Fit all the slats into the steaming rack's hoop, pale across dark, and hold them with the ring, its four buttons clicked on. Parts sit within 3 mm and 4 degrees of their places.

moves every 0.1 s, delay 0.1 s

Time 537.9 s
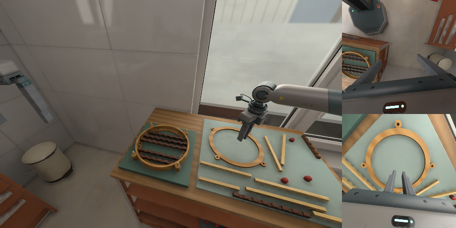C536 R599621360499600500591500541021e652542291 L388561321500600500400500492128e344525255

R575502495500521499500
R574501496500521499500
R575501496500522499500
R575501496500522499500
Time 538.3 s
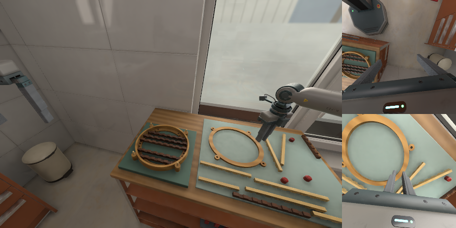C536 R623622359499600500598501519021e658545280 L388561321500600500400500492128e344525255

R575502496500521499500e509505480
R575502495500521499500e507504484
R575502495500521499500e505503488
R575501495500520499500e503503492
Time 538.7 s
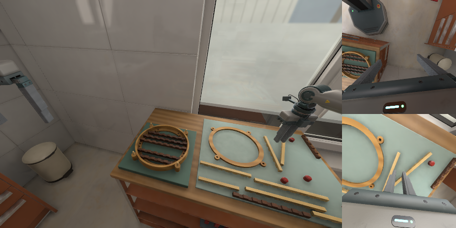C536 R647623358499600500600501494021e661547274 L388561321500600500400500492128e344525256

R575501495500518499500e501503497
R575502495500515499500e498500503
R573504496500512499500e496502511
R570505497501508499500e494502515
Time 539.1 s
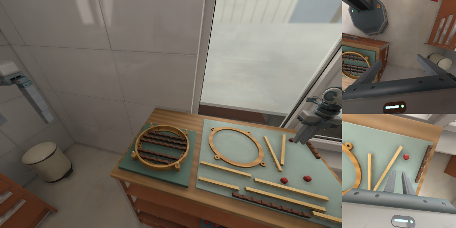C536 R672624357499600499597501475021e661548274 L388561321500600500400500492128e344525256

R555510497
R536515498501502499500
R518514499
hold
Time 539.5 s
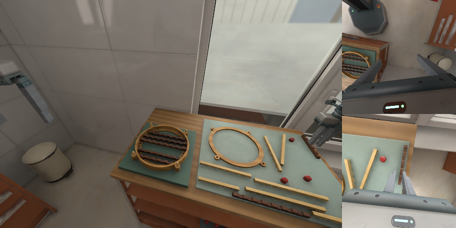C536 R689628357499600500595501469021e659550278 L388561321500600500400500492128e344525256

R502502499500500499500
hold
hold
hold
hold
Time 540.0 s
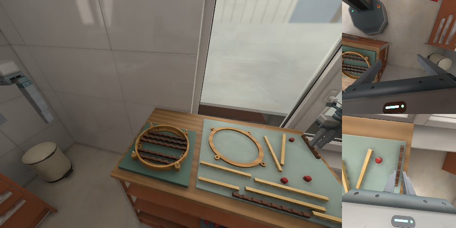C536 R690629357500600500595500469021e659550278 L388561321500600500400500492128e344525256

hold
R497498500
hold
hold
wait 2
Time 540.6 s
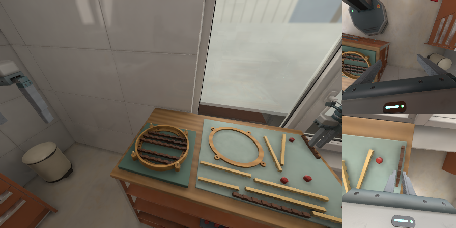C536 R689629357500600500595500469021e659550278 L388561321500600500400500492128e344525256

R499505499
R500512499
R500516499
R500515499
R499509500
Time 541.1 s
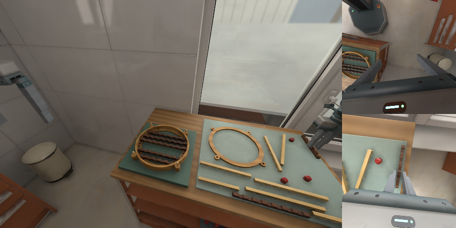C536 R689633357500600500595500469021e659551279 L388561321500600500400500492128e344525256

R499504499
hold
hold
R499499499500500499479
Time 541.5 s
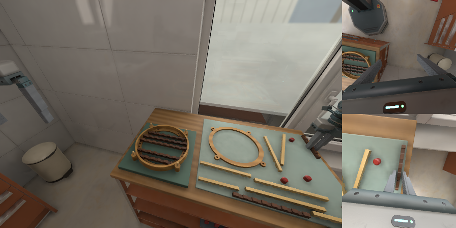C536 R689635357500600500595500469021e659552279 L388561321500600500400500492128e344525256

hold
hold
hold
hold
hold
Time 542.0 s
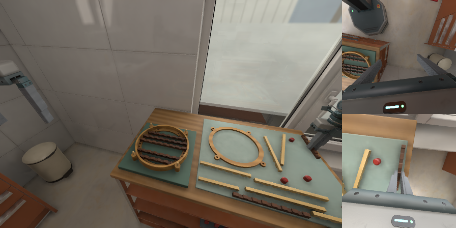C536 R689635357500600500595499469011e659552279 L388561321500600500400500492128e344525256

R499487499
R495476500
R476472502501499500500
R454476504500497500500
R437482506500494500500
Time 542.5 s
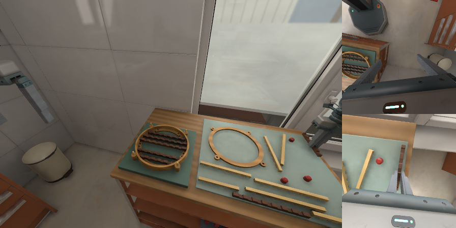C536 R686629358501600500595500470011e660550276 L388561321500600500400500492128e344525255

R429487508500491501500
R426490508500488501500e498493505
R425492508500484501500e496492509
R424492508500481501500e494492513
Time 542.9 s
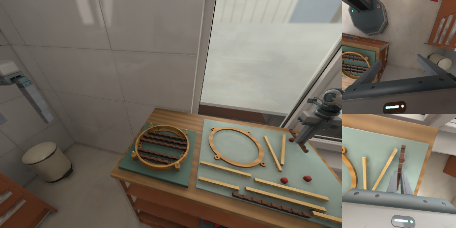C536 R661625360501600500598499482011e660548275 L388561321500600500400500492128e344525256

R424492507500479501500e492492517
R425492507499478501500
R425492507499478501500
R425492508500478501500
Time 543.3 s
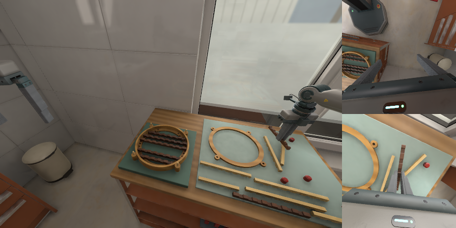C536 R639623363501600500600499503011e657545281 L388561321500600500400500492128e344524256

R425493508500478501500
R425492508500478501500
R425492508500477501500e477490536
R425493508500477500500e473488539
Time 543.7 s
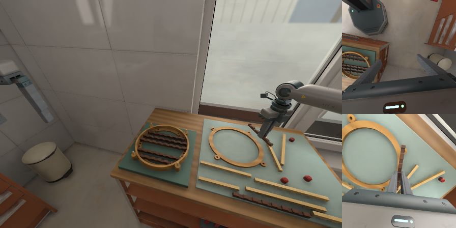C536 R615621365500600500596500527011e652543291 L388561321500600500400500492128e344524256

R425492508500477500500e470487540
R426492507500478500500e467489541
R426492507500478501500e465490540
R426493507500478501500e461490541
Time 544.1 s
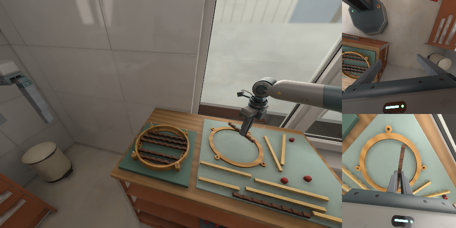C536 R592619368501600500586499551011e642539303 L388561321500600500400500492128e344525255

R426493508500478501500
R426492508500478501500
R426492508500478501500
R426492508500478501500
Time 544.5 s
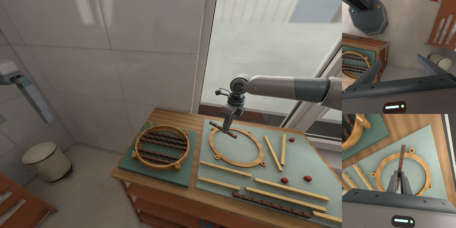C536 R568616371500600500571500570011e628536316 L388561321500600500400500492128e344524255

R426493507500478500500
R426493507500477500500e443495535
R426493508501478500500e441494532
R426492508501479501500
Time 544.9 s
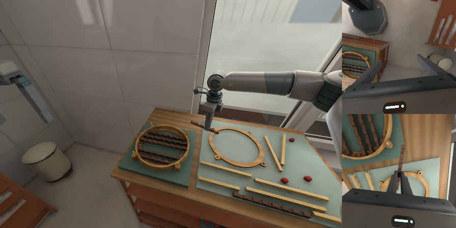C536 R544614373501600499551500586011e611534327 L388561321500600500400500492128e344524255

R426493508500481501500
R426493508500483501500
R427497508500487501500
R432508507501491501500
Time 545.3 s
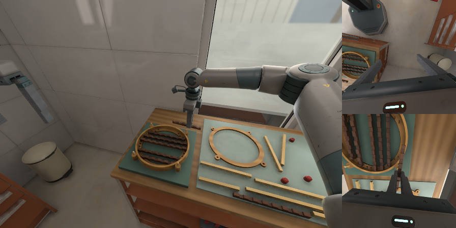C536 R520612376501600499532501595011e590534335 L388561321500600500400500492128e344525255

R440519505501494500500
R458525504
R476526502
R491518501
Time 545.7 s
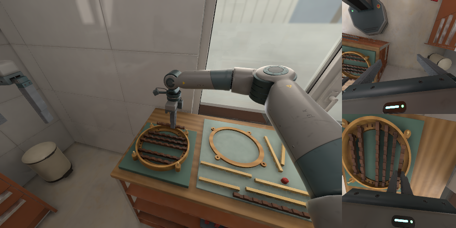C536 R501619378501600500526500597011e575539339 L388561321500600500400500492128e345524255

hold
hold
hold
hold
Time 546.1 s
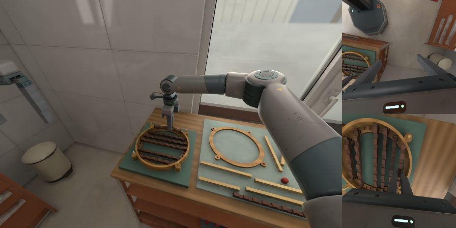C536 R500622378501600500525500597011e574540339 L388561321500600500400500492128e344524255

hold
hold
R503499499
hold
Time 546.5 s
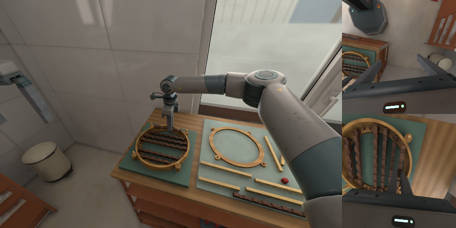C536 R500622378501600500525500597011e575540339 L388561321500600500400500492128e344524255

hold
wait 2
R501500498
R501501498500500501500
R501503498
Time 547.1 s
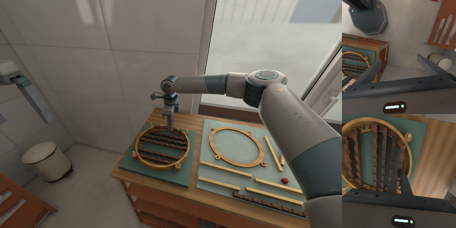C536 R501622378501600500525500597011e575541339 L388561321500600500400500492128e344524255

R501505499
R501506499
R501506500e496503501
R501506500e496503501
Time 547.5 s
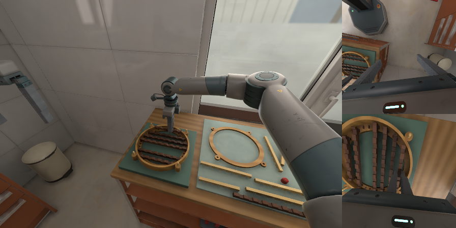C536 R501624378500600500525500597011e575542339 L388561321500600500400500492128e344524255

R501506500e496503501
R501507500
R501507499
R501507499
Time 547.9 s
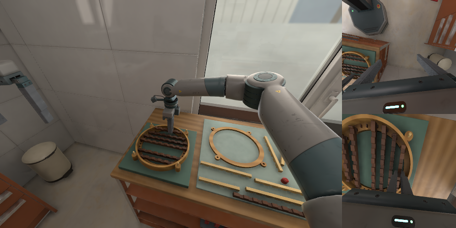C536 R501626378500600500525500597011e575542339 L388561321500600500400500492128e344524255

R501507499
R501507499
R501505499
hold
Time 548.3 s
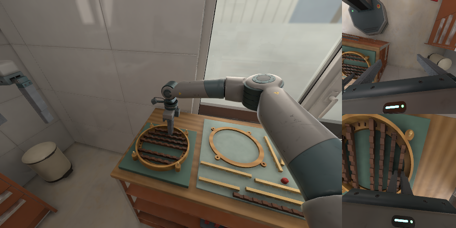C536 R501629378500600500525500597011e575544339 L388561321500600500400500492128e344524255

hold
R501500499500500500510
hold
hold
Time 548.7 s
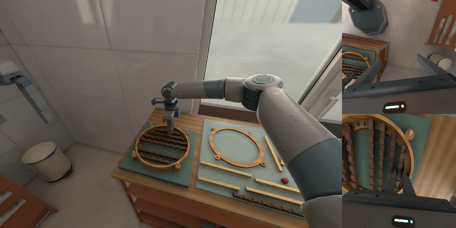C536 R501629378500600500525500597021e575544339 L388561321500600500400500492128e344524255

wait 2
R501497499 L501497499
R501492499e498494500 L501492499e501494502
R501485499e498487500 L501485499e501486502
R501478499e498480500 L502478499e501479502
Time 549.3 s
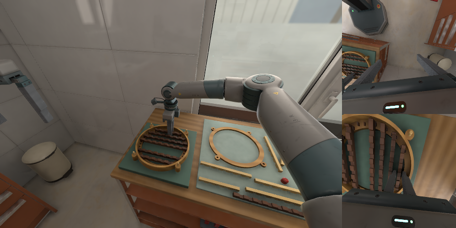C536 R501629378500600500525500597021e575543339 L388560321500600500400500492128e345524255

R501471499e499476500 L502471498e501475503
R501467499e499473500 L502467498e502472503
R501469499e498474500 L501469499e501473503
R501472499e498475500 L501471499e501473503
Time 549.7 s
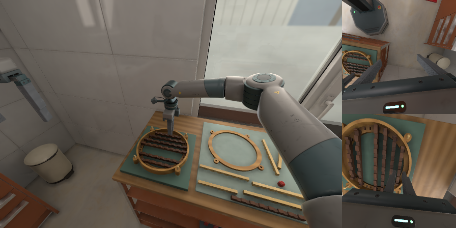C536 R501627378500600500525500597021e575544339 L388559321500600500400500492128e345525255

R501473499e498476501 L501472499e501473502
R501474499e498476501 L501473499e501473502
R501472499e498475500 L501472499e501473502
R501473499e498476500 L501473499e501474502
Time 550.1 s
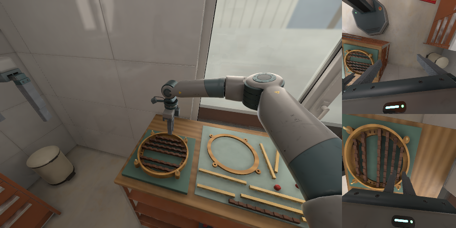C536 R501627378500600500525500597021e575543339 L388559321500600500400500492128e345524255

R501474499e498477500 L502473499e501475502
R501477499e498479501 L502476498e500477502
R501474499e498476501 L502474499e500475502
R501473499e498475501 L501473499e500473502
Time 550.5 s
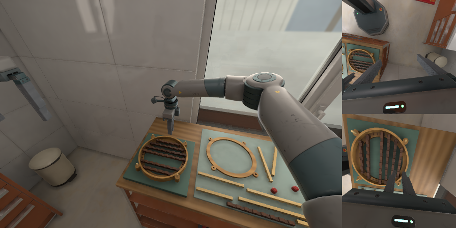C536 R501628378500600500525500597021e575543339 L389559321500600500400500492128e345524255

R501469499e498472500 L501469499e501471502
R501472498e498475500 L501472498e501473502
R501473499e498476500 L501473498e501474502
R501474499e498477501 L501473499e501475502
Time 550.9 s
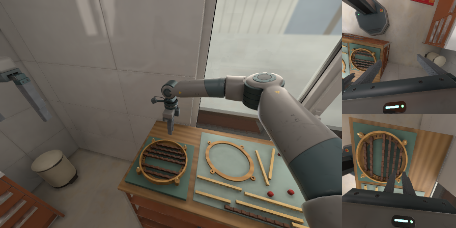C536 R501627378500600500525500597021e575544339 L388559321500600500400500492128e345525255

R501475499e498477501 L501474499e501475503
R501477499e497478501 L502477499e500475502
R501482499e497482501 L502482498e499479501
hold
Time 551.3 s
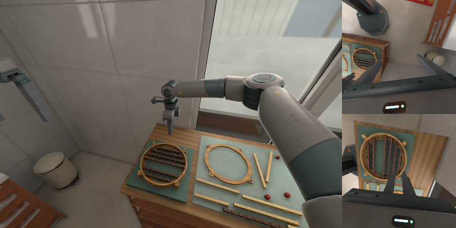C536 R501628378500600500525500597021e575543339 L388560321500600500400500492128e345524255

hold
hold
L501498500
hold
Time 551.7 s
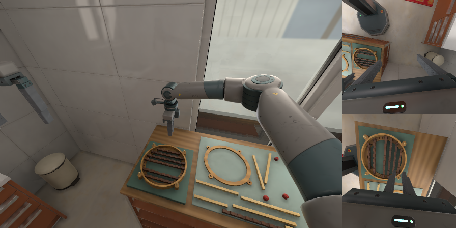C536 R501630378500600500525500597021e575544339 L388561321500600500400500492128e344525255

hold
hold
R509501491
R518505482
R531511470
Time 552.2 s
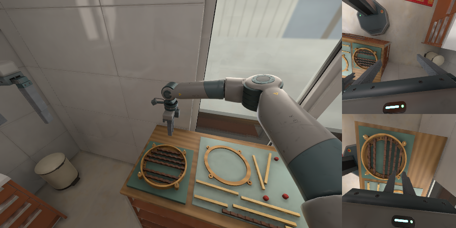C536 R502630377500600500525500597021e578544339 L388561321500600500400500492128e345525255

R541516461
R548519454
R550520452
R550520451
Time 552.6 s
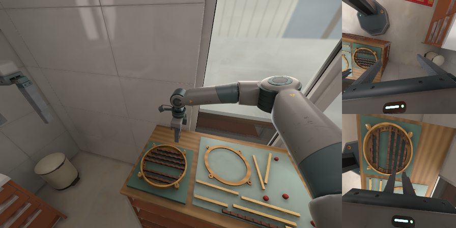C536 R514635365500600500525500597021e594545335 L388561321500600500400500492128e344525255

R550520451e550507481
R551521450499501500500e551506478
R550520450
R551520450
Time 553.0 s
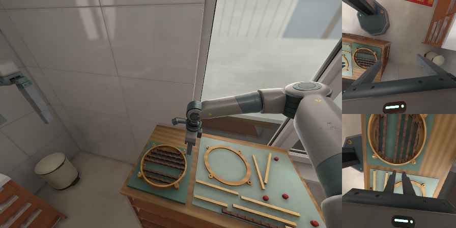C536 R530642350500600500526500597021e611547329 L388561321501600500400500492128e344525255

R551520451
R551521451
R551521451
R550521451e544513464
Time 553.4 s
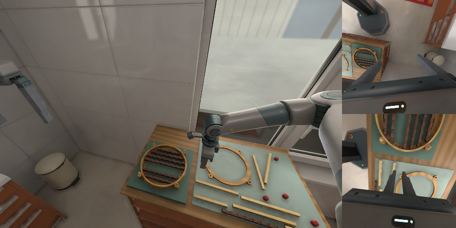C536 R548650333500600500526500597021e627552319 L388561321500600500400500492128e344525255

R550520451e543513460
R550520450e544512456
R550520450e544514451
R550520451500501500500e542514447
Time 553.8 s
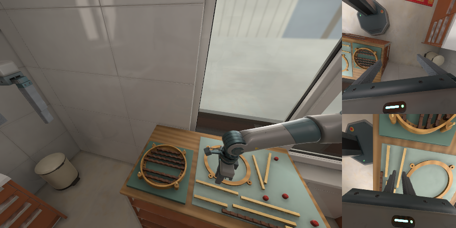C536 R563656319500600500526500597021e642556304 L388561321500600500400500492128e344525255

R550521451e543516440
R550521451e541519433
R550521451e539516428
R548523453500500499500e534515428
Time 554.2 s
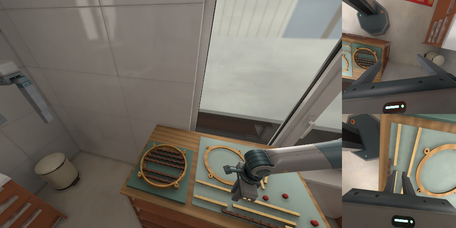C536 R579662304499600500527500596021e656561283 L388561321500600500400500492128e344525255

R544525456
R533525468
R521522480
R510515491
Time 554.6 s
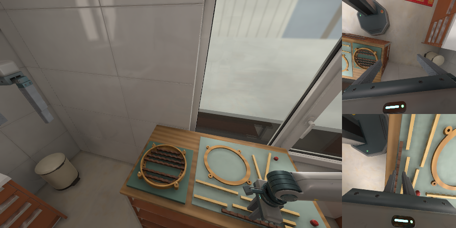C536 R592671292500600500527500596021e663564267 L388561321500600500400500492128e344525256

R503508496
hold
hold
hold
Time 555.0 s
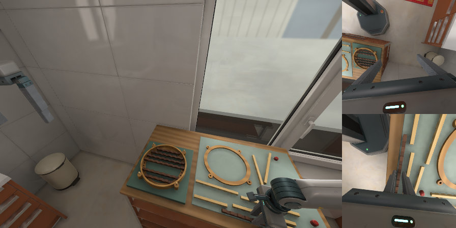C536 R593674290500600500527500596021e663565266 L388561321500600500400500492128e344525256

hold
hold
hold
R499500500
hold
